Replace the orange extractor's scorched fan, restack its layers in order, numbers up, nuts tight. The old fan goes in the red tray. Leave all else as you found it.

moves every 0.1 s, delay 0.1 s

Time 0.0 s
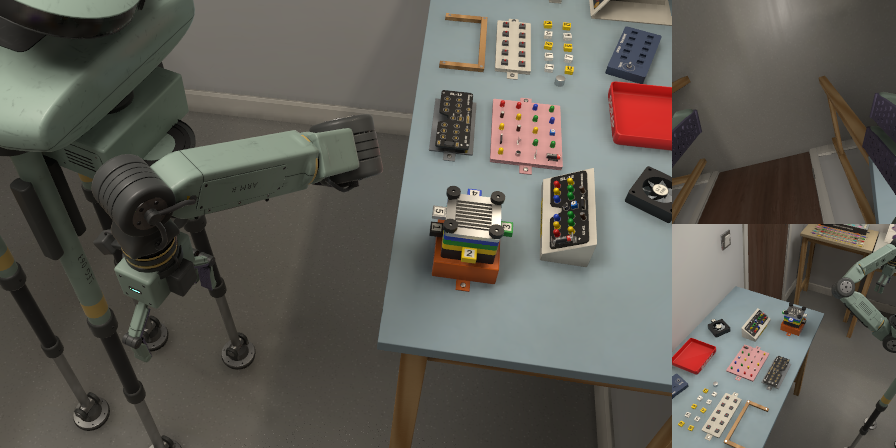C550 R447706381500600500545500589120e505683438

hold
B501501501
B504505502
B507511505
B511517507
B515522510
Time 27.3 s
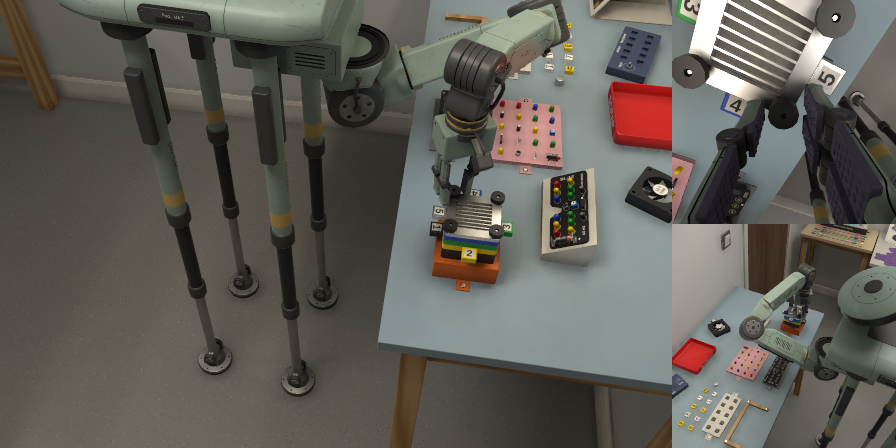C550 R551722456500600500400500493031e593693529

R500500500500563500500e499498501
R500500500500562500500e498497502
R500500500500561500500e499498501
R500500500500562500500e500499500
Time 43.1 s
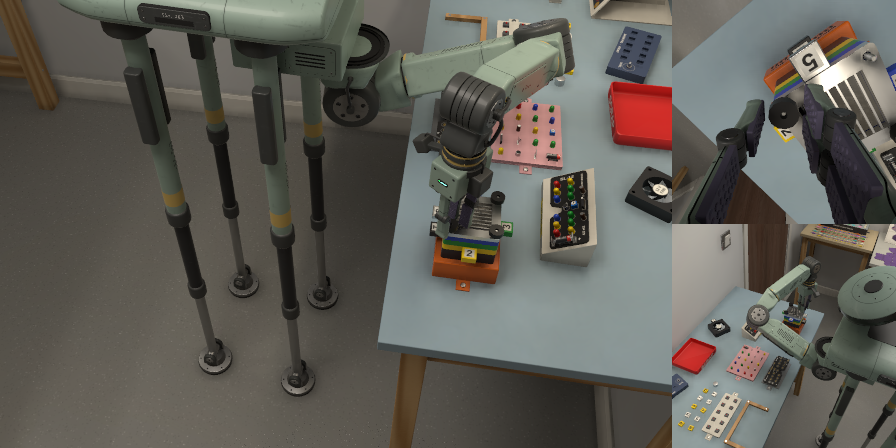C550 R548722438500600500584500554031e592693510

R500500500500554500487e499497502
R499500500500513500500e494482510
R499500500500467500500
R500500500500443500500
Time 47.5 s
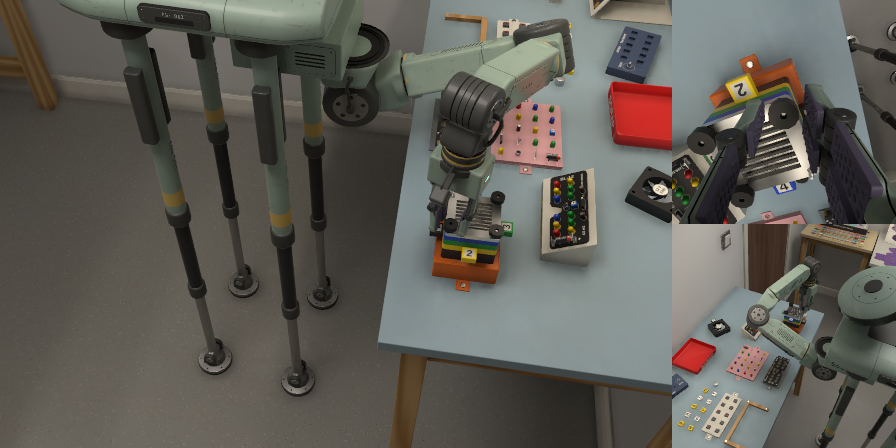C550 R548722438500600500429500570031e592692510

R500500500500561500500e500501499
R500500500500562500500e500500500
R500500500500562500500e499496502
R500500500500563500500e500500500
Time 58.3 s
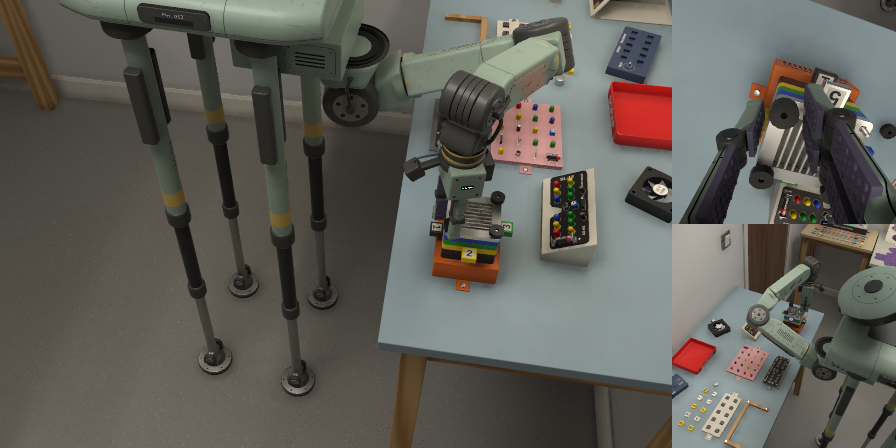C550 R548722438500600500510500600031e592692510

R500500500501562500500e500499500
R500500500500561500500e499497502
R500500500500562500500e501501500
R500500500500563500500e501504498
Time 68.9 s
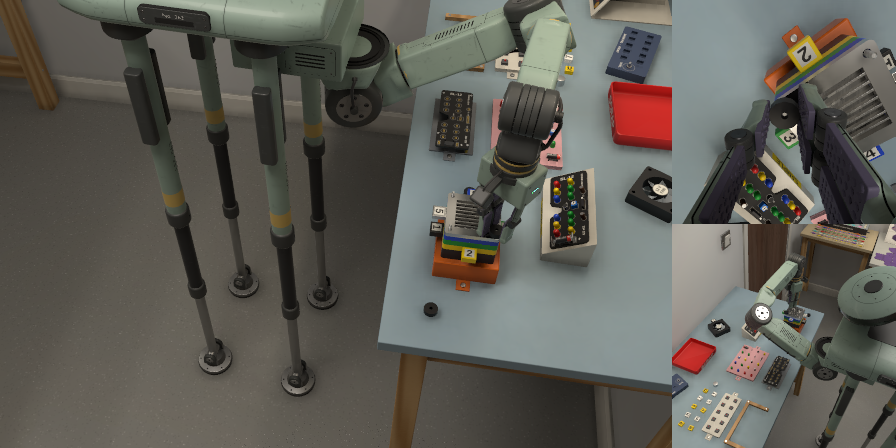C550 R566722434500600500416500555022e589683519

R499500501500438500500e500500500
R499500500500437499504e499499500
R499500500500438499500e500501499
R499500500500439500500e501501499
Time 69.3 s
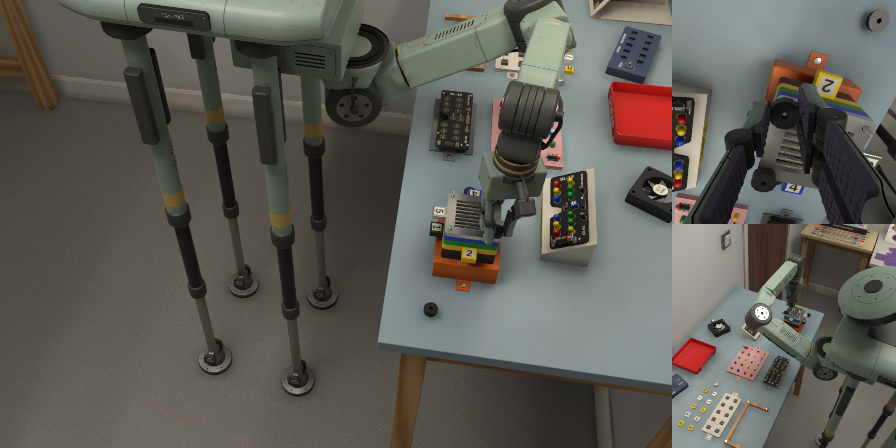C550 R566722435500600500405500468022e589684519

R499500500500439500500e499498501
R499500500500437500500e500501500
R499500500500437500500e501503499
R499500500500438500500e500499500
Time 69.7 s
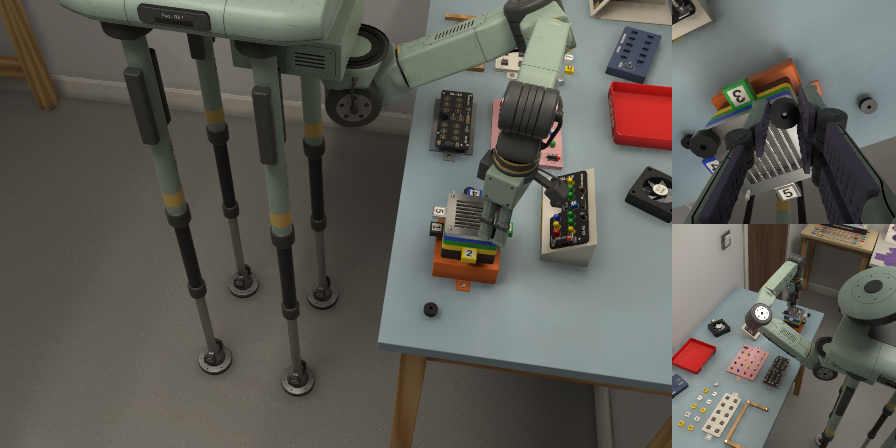C550 R566722435500600500466500406022e589684519

R500500500500439500500e500499500
R500500500500439500500e501502499
R500500500500437500500e498497501
R500500500500439499500
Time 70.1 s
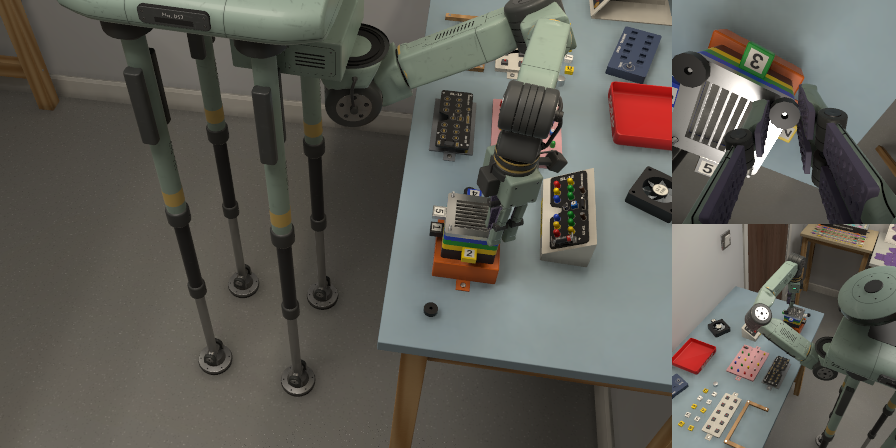C550 R566722435500600500552500414022e588683519

R500500500500459499500e492485505
R500500500500481500500
hold
hold
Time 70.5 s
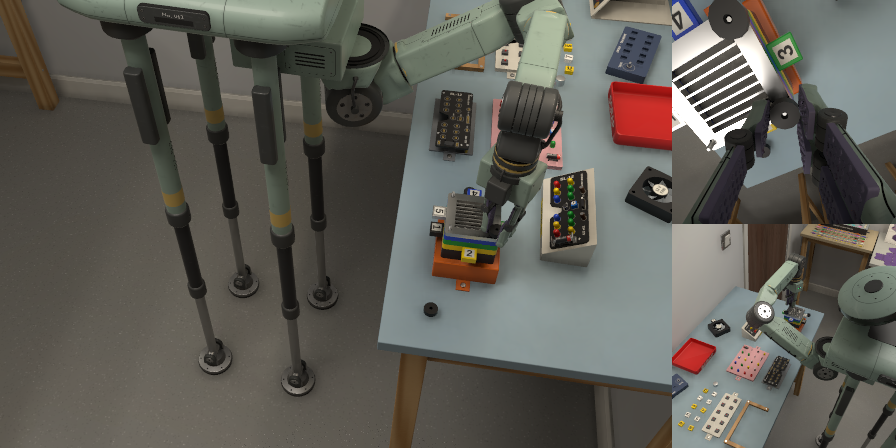C550 R566722435500600500579500439022e586679521

R500500500500525500510
R500500500500550500509
R500500499500561500500
R500500499500561500500e512528487
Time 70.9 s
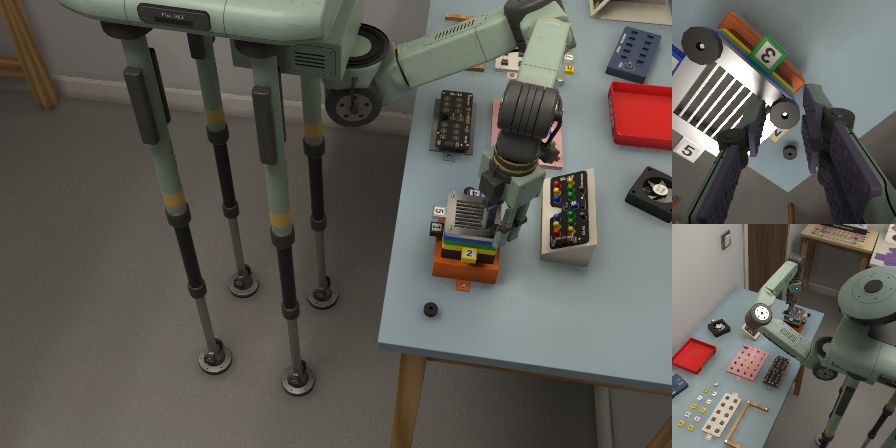C550 R566722434500600500524500403031e590686518

R500500500500563500500
R500501500500562500500e505513494
R500500500500563500500e501502498
R500500500500563500500e500500499
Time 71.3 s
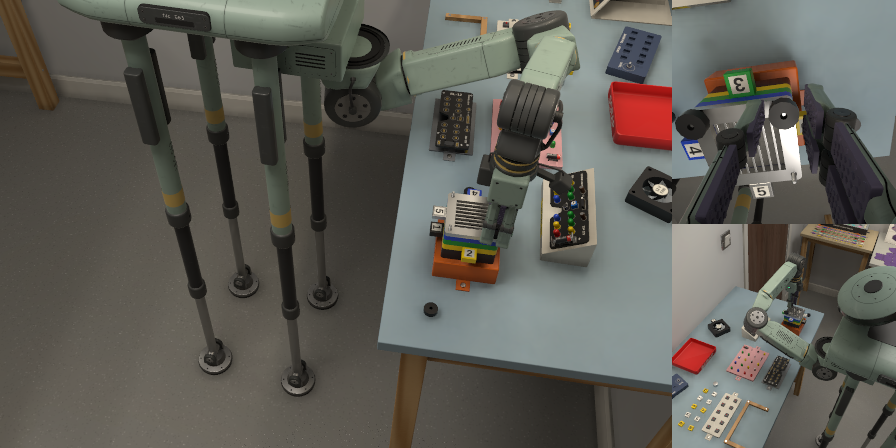C550 R566722435500600500449500414031e593692515

R500500500500563500500e499498500
R500500500500563500500e500500500
R500500500500562499500e500500499
R500500500500562500500e499497501
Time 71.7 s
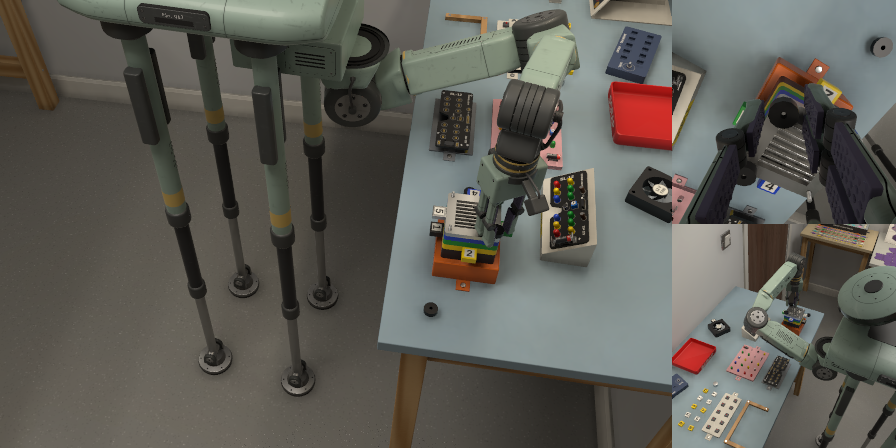C550 R566722435500600500401500487031e593693515

R500500500500562500500e500500499
R500500500500563500500e500500500
R500501500500562500500e500501499
R500500500501561500500e500501499
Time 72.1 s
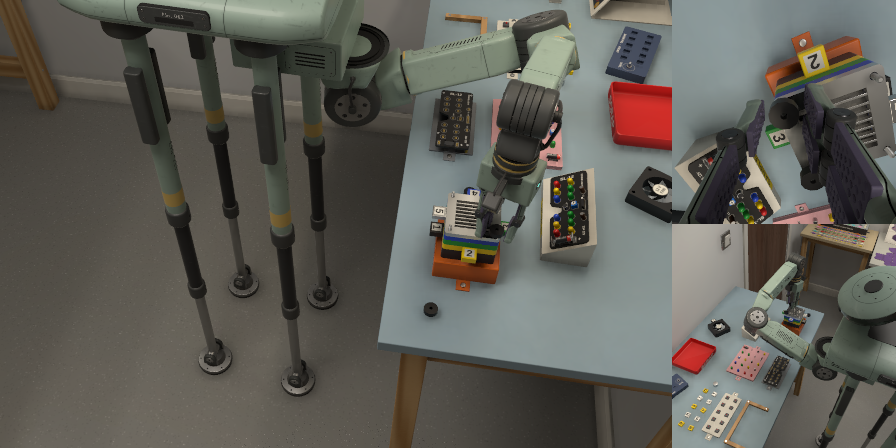C550 R566722434500600500428500570031e593692515

R500499500500561500500e499498500
R500500500500562500500e500500500
R500500501500562500500e501501500
R500500500500563500500e499497501
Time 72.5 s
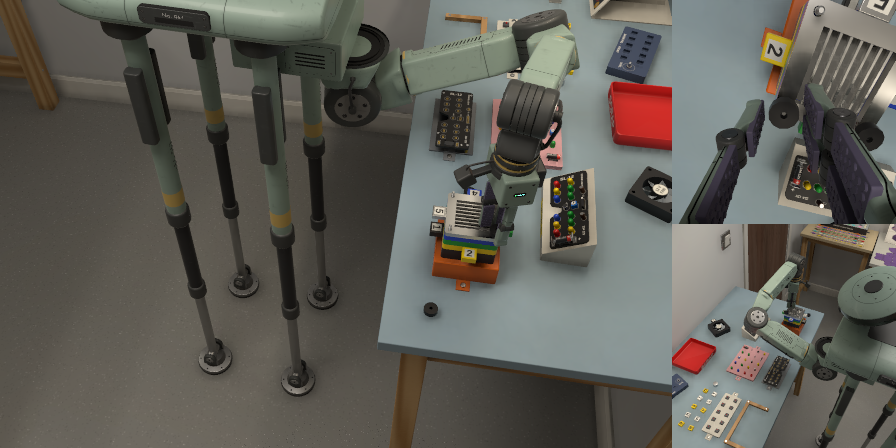C550 R566722435500600500510500600031e593693515

R500500500500562500500e500500499
R500500500500561500500e500501499
R500500500500562500500e500501499
R500500500500554500487e499498500
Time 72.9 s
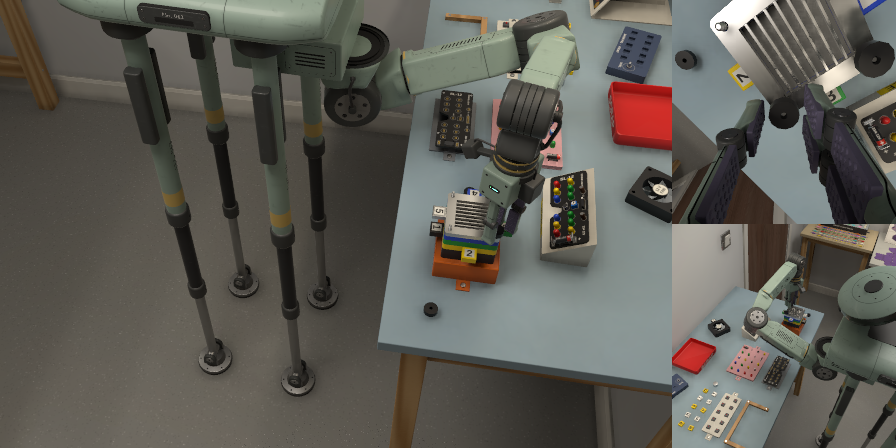C550 R566722435500600500583500555031e593692515

R500500500500513500500
R500500500500468500500
R500500500500443500500
R500500500500438500500e491480508
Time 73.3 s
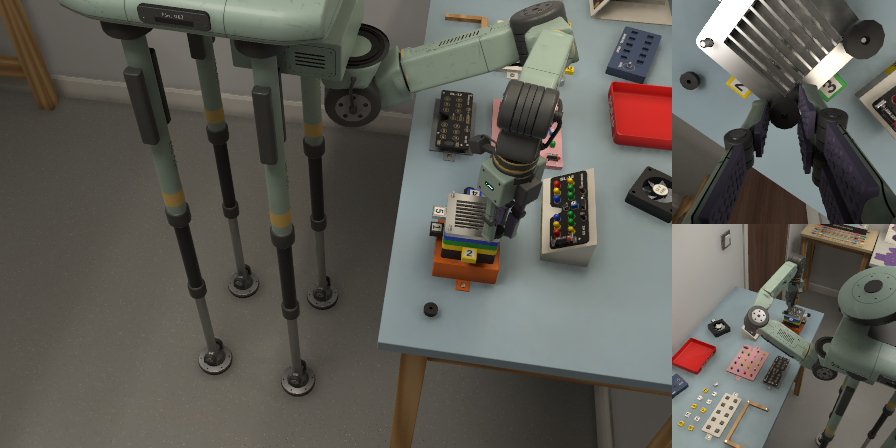C550 R566722434500600500569500572022e590687518

R500500500500438500500e494487505
R500500500500438500493e498496501
R500500501500437500504e499498500
R500500501500437500500e498497501
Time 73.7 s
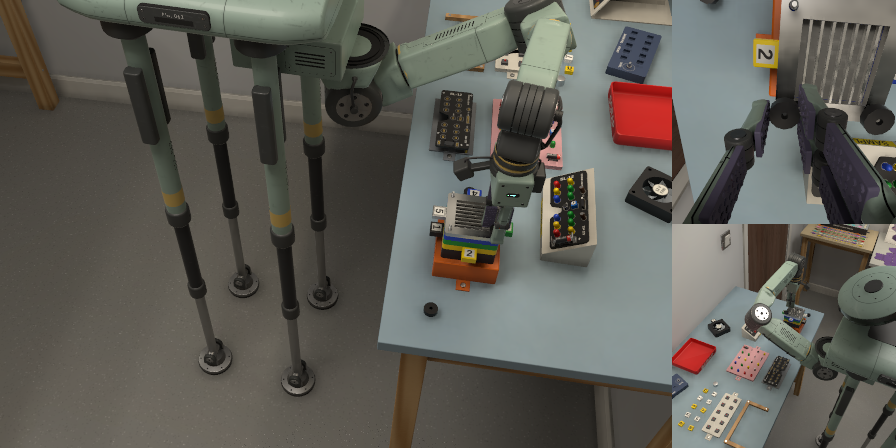C550 R566722434500600500486500599022e589684519

R500500501500439500500e499499500
R500500501500438500500e501502499
R500500500500438500500e500500500
R500500500500438500500e500499500
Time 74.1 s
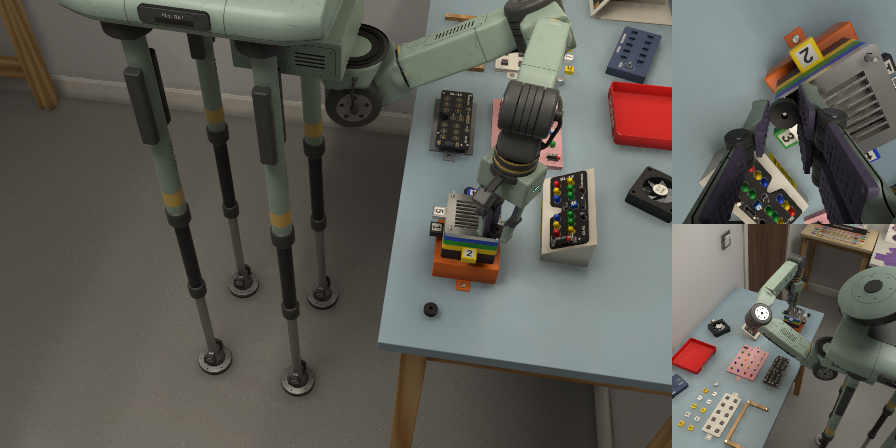C550 R566722434500600500415500552022e589683519

R499500500500437500500e501502499
R499500501500437500500e500501500
R499500500500438500500e499499501
R499500500500438500500e501501500
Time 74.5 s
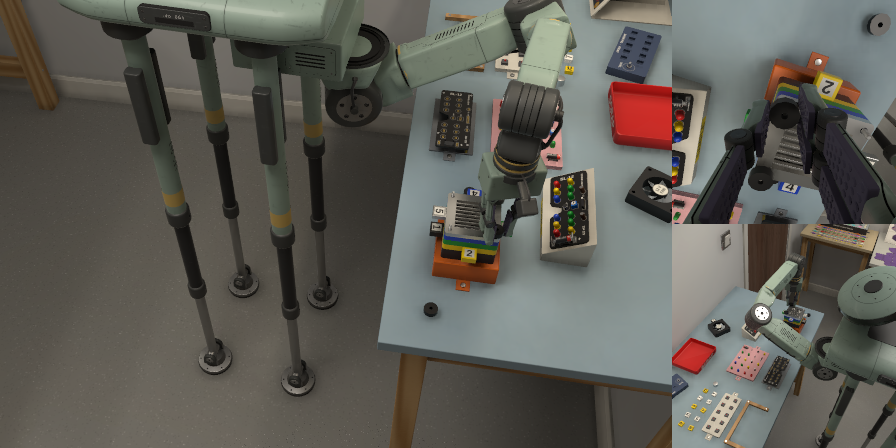C550 R566722435500600500406500466022e588683519

R499500500500437500500e501502499
R499500500500437500500e500499500
R499500500500437500500e500500500
R499500500500438500500e501502499
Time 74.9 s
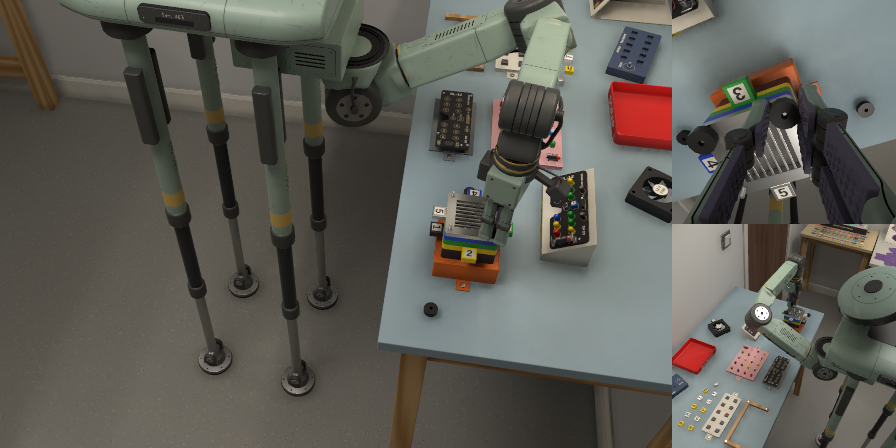C550 R566722435500600500469500405022e589683519

R500500500500438500500e500500500
R500500500500437500500e500499500
R500500500500438499500e495491503
R500500500500443499500
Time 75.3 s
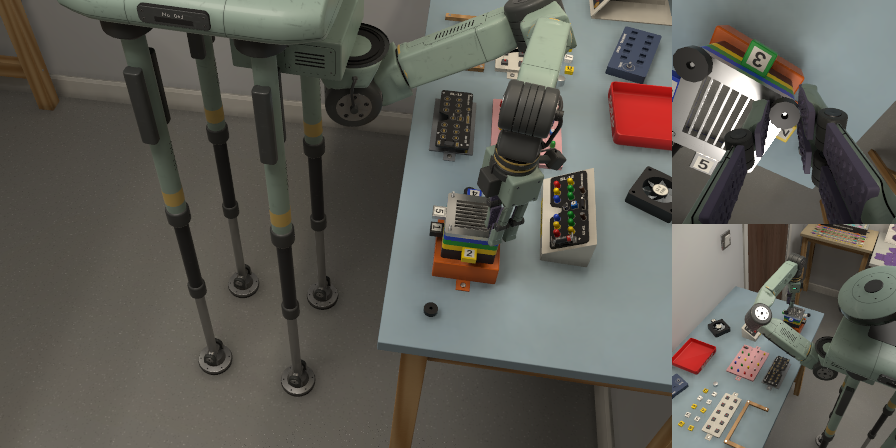C550 R566722435500600500556500417022e588682520

R500500500500464500500
R500500500500485500500
hold
hold
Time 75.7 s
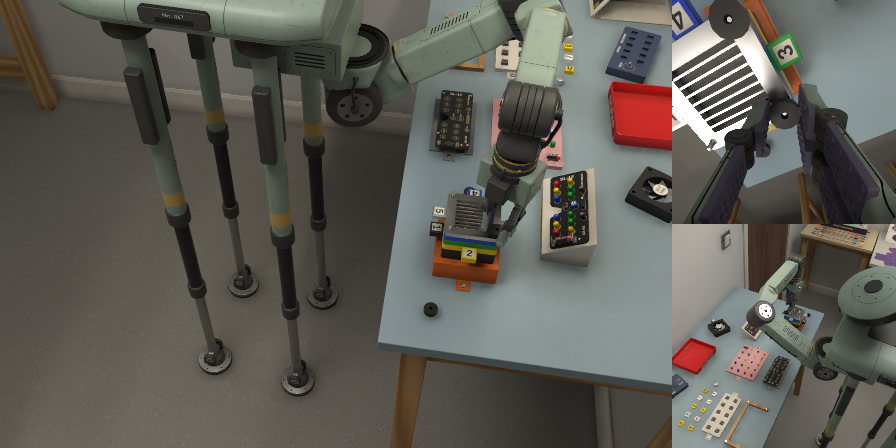C550 R566722435500600500579500439022e586678521

R500500500500525500510
R500500500500550500509e513523491
R500500500500560500500
R500500500500562500500
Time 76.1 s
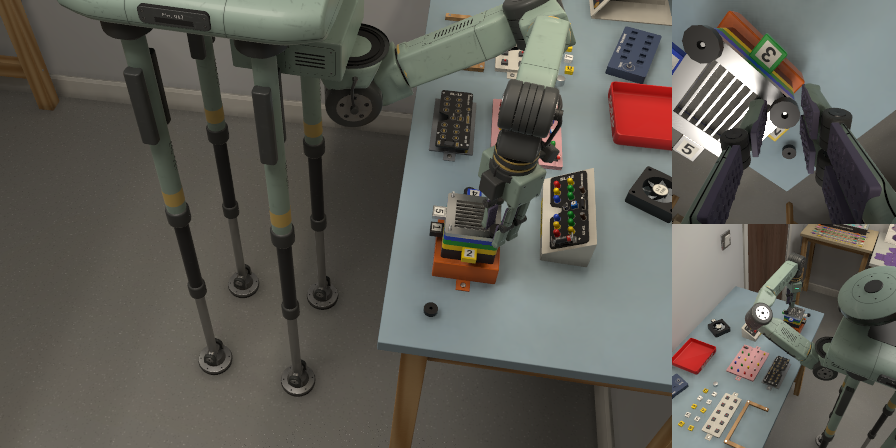C550 R566722435500600500535500406031e590685518

R500500500500563500500e511527486
R500500500500563500500e506516491
R500501500500563500500e503508495
R500500500500561499500e500500498
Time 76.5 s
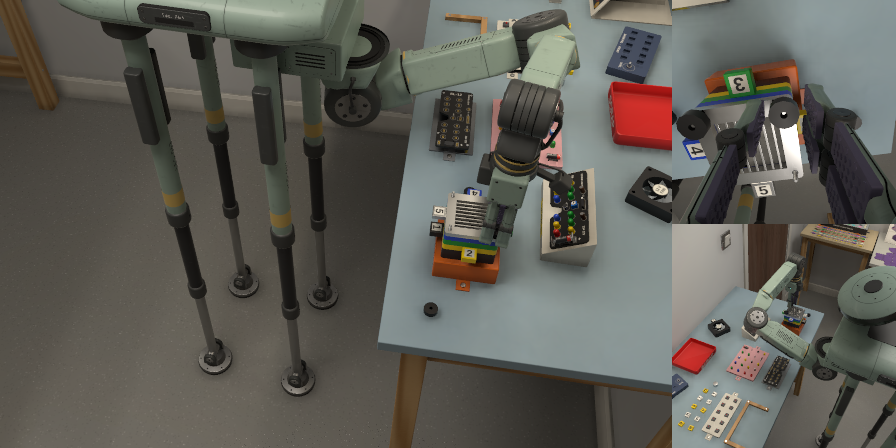C550 R566722435500600500448500415031e593693515

R500500500500561499500e498496499
R500500500500562500500e500501499
R500500500501562500500e500500500
R500500500500563500500e499497501
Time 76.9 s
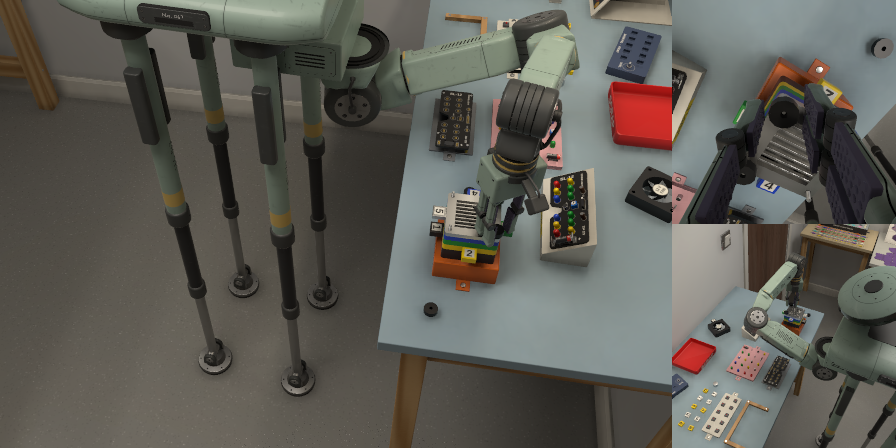C550 R566722435500600500401500487031e593693515

R500500500500562500500e500500500
R500500500500562500500e500500500
R500500499500563500500e499498500
R500500500500562500500e500500500
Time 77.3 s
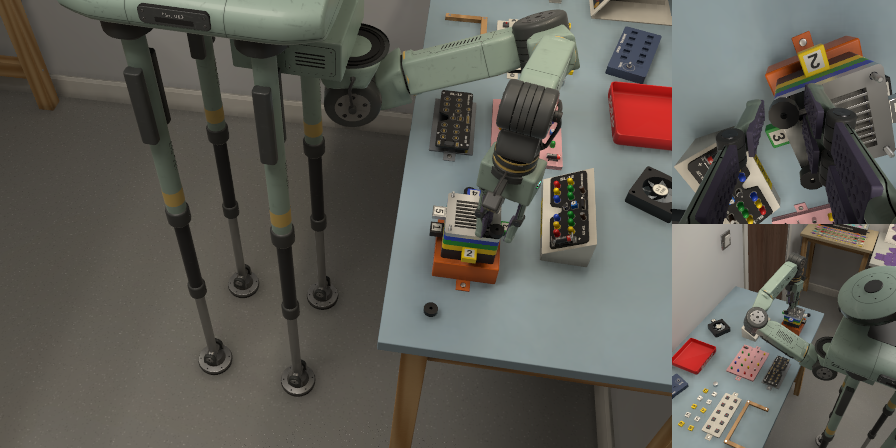C550 R566722434500600500428500569031e592692515

R500500501501562500500e500500500
R500500500501562500500e501503498
R500500500500563500500e500501499
R500500500500563500500e499498501
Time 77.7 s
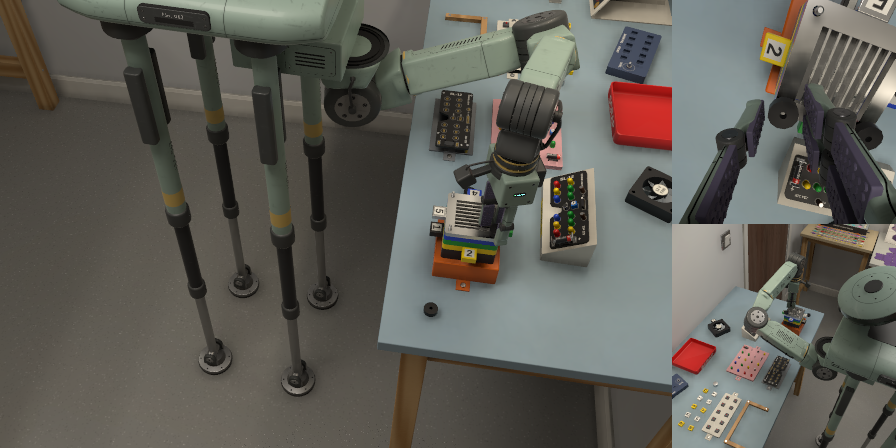C550 R566722435500600500509500600031e593693515

R500500500500562500500e500500500
R500500500500562500500e500499500
R500500500500562500500e500499501
R500500500500555500487e499497501
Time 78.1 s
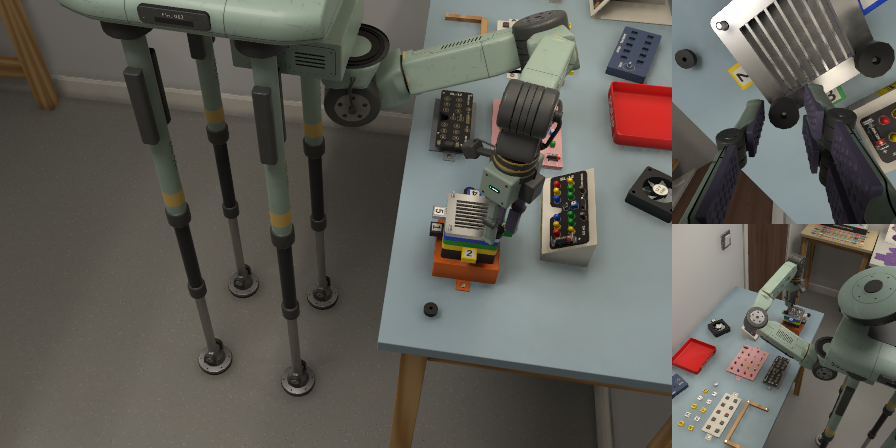C550 R566722435500600500584500554031e593692515

R500500500500512500500
R500500500500466500500
R500500500500443500500e488473511
R500500500500437500500e490479509
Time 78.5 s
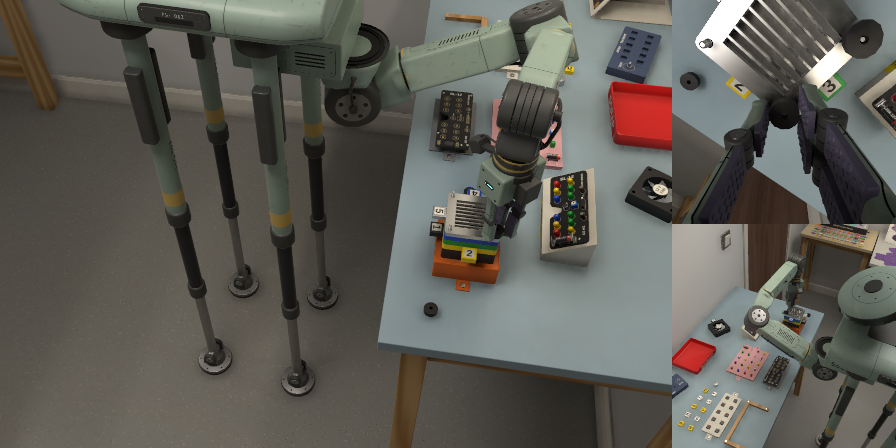C550 R566722435500600500570500572022e590686518

R500500500500437500500e494488504
R500500500500438500494e499498501
R500500500500439500500e501502499
R500500500500437500500e500501500
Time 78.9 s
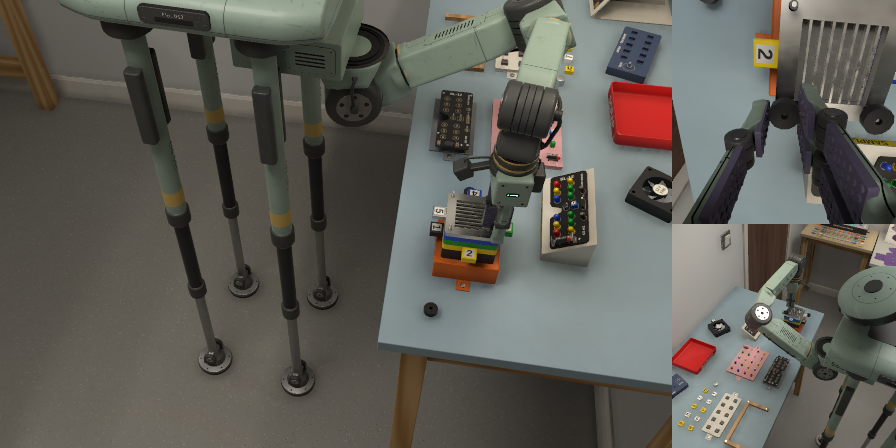C550 R566722434500600500475500597022e589683519

R500500500500438500500e499498501
R500500501500439500500e501501500
R500500501500437500500e501502500
R500500501500438500500e500499501
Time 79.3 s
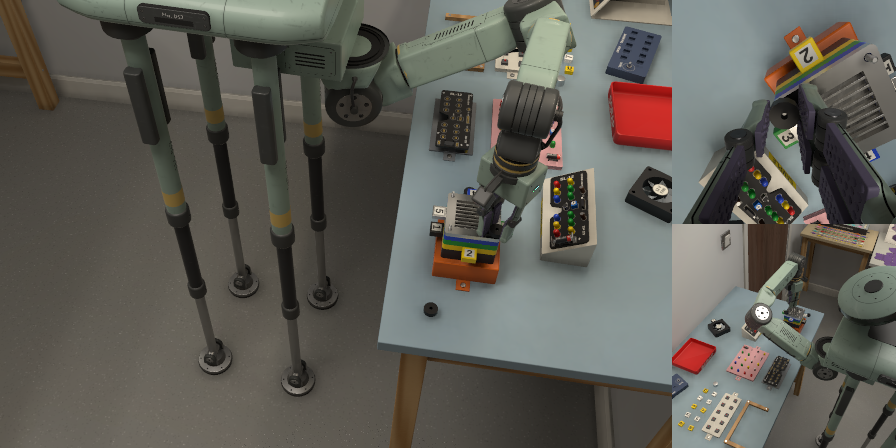C550 R566722434500600500414500551022e589683519

R500500500500438500500e500500500
R500500500500438500500e501502500
R499500500500438500500e500500500
R499500500500437499500e500500501
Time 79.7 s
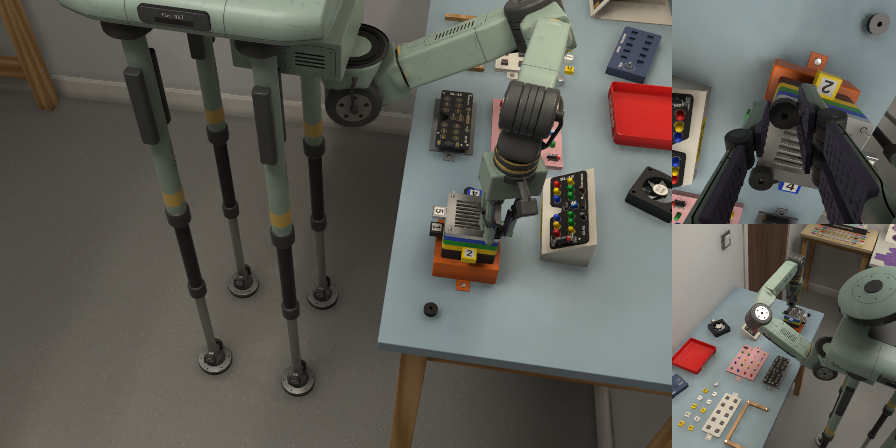C550 R566722434500600500407500464022e589683519

R499500500500438499500e501502500
R499500500500437500500e500501500
R499500500500439500500e500499501
R500500500500437500500e501501500
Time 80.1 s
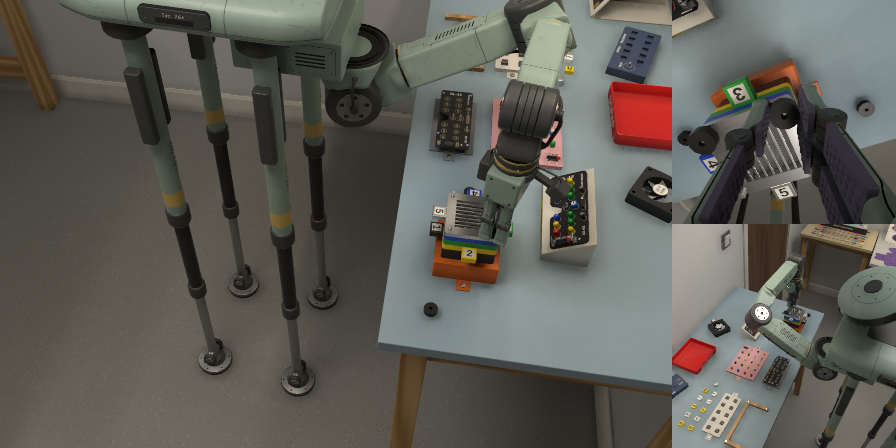C550 R566722435500600500469500405022e589683519

R500500500500438500500e501502500
R500500500500439500500e499498501
R499500500500437500500e493487505
R500500500500442500500e495491504
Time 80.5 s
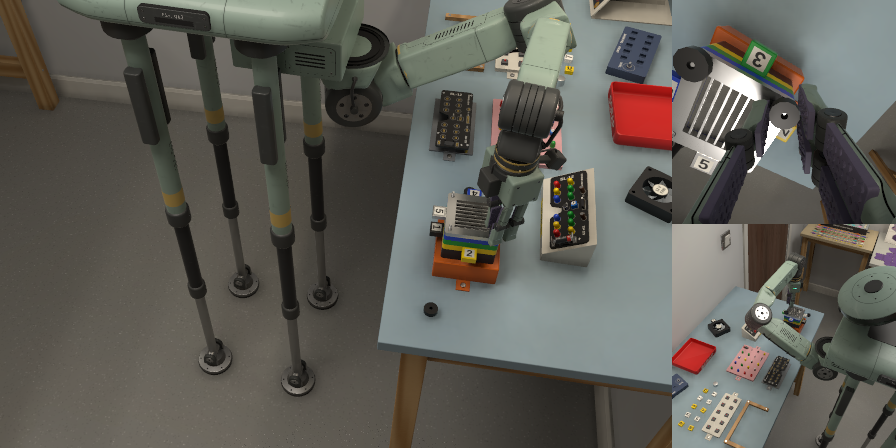C550 R566722435500600500555500417022e588681520

R500500500500463499500e500500500
hold
R500500500500498500500
hold
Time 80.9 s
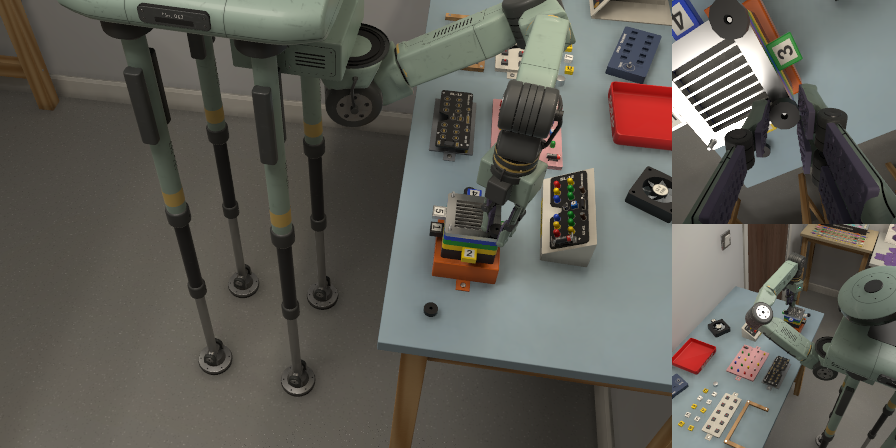C550 R566722435500600501579500439022e588682520

R500500500500504500510
R500500500500525500509
R500500500500547500500
R500500499500560500500e512527489
